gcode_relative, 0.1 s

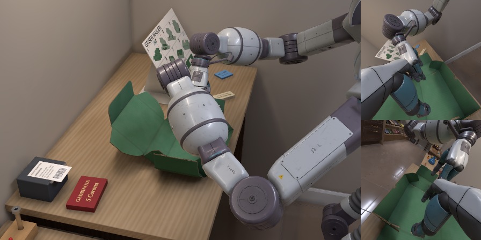R 628 -66 119, 0 0 -100, 10 100 0, 49, tips 21 10 153, 21 105 155, 9 54 93. L 638 60 171, 0 0 -100, -7 100 0, 49, tips 21 -10 153, 21 -106 155, 8 -54 93. Base. Camera 326 1342 1028, 21 -81 -54, -97 -26 1

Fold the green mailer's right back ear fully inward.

T1 G91 G1 X1.8 Y-8.8 Z0.7 A0.7 B0.7 C-5.5 S48.9
T2 G91 G1 X0.5 Y-3.7 Z-20.1 A0.0 B0.0 C0.0 S49.2
